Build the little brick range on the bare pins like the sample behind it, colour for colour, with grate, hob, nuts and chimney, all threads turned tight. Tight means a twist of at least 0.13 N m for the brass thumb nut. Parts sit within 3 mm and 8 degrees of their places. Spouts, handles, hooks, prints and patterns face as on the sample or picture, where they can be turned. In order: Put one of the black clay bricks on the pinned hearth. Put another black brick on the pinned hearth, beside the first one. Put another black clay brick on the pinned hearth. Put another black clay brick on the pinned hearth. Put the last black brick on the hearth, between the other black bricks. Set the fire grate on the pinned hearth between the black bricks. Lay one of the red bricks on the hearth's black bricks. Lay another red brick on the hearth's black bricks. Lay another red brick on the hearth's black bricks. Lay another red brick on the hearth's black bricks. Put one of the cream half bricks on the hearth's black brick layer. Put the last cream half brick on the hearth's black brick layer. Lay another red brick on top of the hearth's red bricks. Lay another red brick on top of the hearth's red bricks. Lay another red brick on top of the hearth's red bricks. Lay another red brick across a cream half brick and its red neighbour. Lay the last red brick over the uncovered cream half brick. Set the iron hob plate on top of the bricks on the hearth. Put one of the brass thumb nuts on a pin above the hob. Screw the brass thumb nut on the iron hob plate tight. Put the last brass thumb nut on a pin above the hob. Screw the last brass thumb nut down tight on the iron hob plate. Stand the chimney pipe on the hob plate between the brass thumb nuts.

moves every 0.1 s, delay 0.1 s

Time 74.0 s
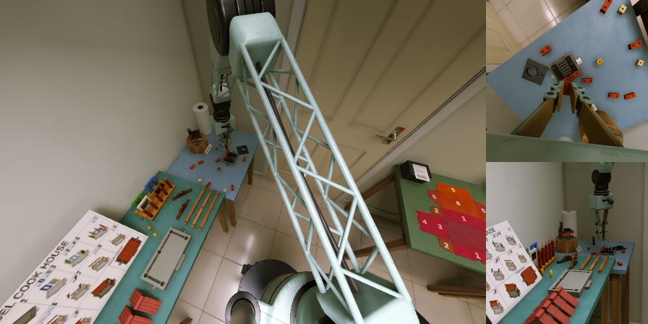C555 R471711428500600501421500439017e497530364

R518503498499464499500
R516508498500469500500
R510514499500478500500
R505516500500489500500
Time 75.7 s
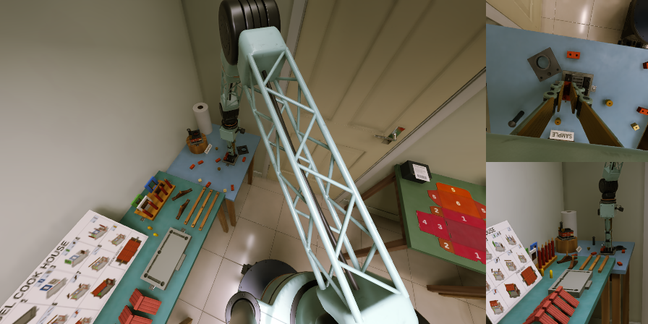C556 R479724427500600500466500406017e500540369

hold
hold
R500501500500500500510
R500501500500500500509
hold
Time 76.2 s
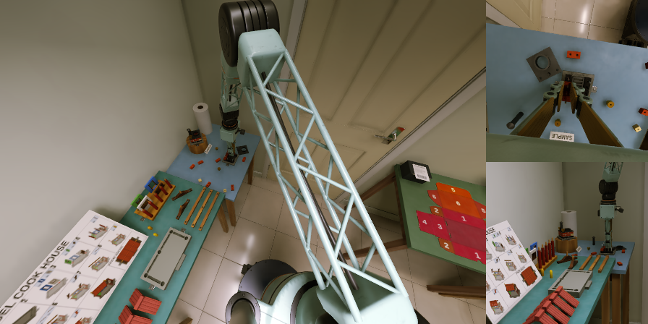C555 R479725428500600500466500406017e500540369

hold
hold
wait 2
R500498500
R500494500
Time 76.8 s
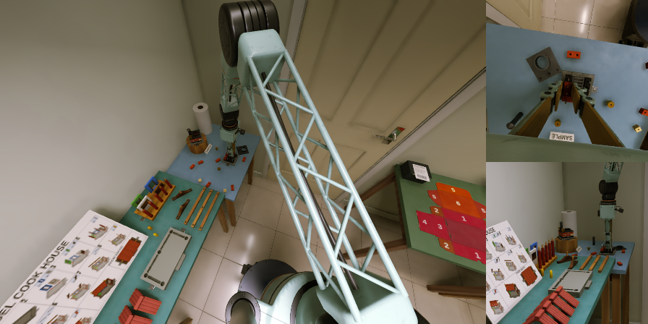C556 R479725427500600500466500406026e500540369

R500487500
R497478499500499500500
R490470497500495500500
R479470494500490499500
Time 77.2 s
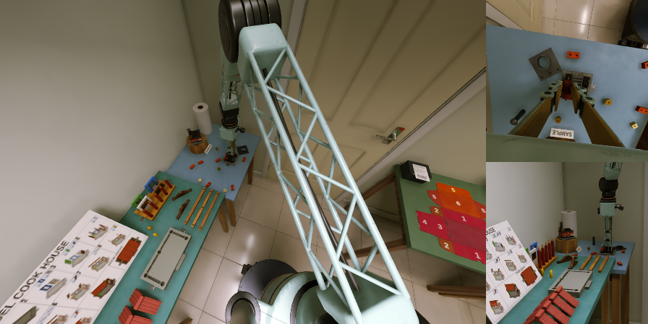C556 R478718427499600500467500406026e500533366

R464481490500482499500
R451494486499476499500
R444500484499473500500
R441501484499471500500
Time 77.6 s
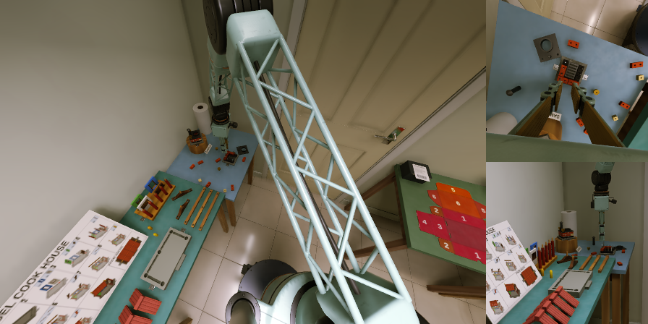C556 R462712423500600500494500400026e488531360

R441503484500471500500
R442510484500471501500
R445521484500473501500
R453527487500477501500
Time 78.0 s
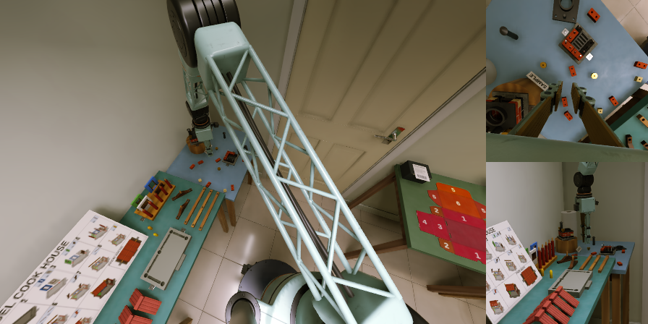C555 R438714416501600500535500406026e472537354

R467525490500484502500
R481516495500491502500
R493508498500496502500
R498505500
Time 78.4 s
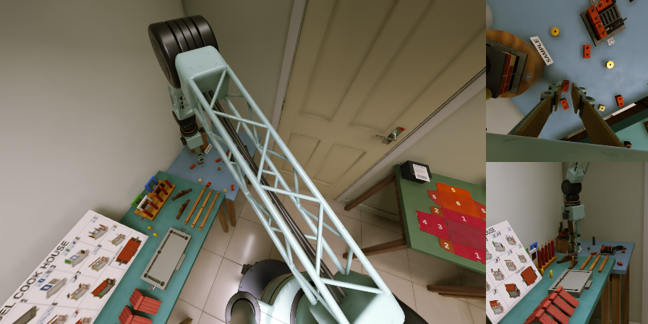C555 R426723412502600500554499416026e465545353

hold
hold
hold
hold
